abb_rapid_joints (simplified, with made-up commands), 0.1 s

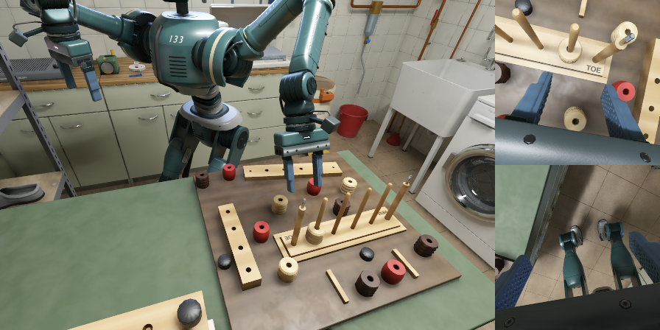R joints 115 10 -89 85 -66 97 -103, 416 21 268, 0 0 -100, 0 -100 0, 110. L joints 17 142 -55 121 -82 31 61, 267 599 157, 26 37 -89, 81 -59 -1, 56. Torso joints 377. Base. Camera 706 734 544, -66 -44 -61, -58 81 4
T_ROB_R: MoveAbsJ [114.9,10.1,-89.3,85.1,-65.8,96.9,-103.3], v10, fine, tool0;
T_ROB_R: g_MoveTo 110.0;
T_ROB_L: MoveAbsJ [17.4,141.6,-54.7,120.7,-82.4,31.2,61.0], v10, fine, tool0;
T_ROB_L: g_MoveTo 56.3;
Set_torso [376.8];
Set_base [0.0,0.0,0.0];

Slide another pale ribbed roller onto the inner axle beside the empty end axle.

T_ROB_R: MoveAbsJ [114.9,10.1,-89.4,85.2,-65.9,96.8,-103.3], v10, fine, tool0;
T_ROB_L: MoveAbsJ [22.4,137.1,-58.6,128.9,-102.2,34.3,78.7], v400, fine, tool0;
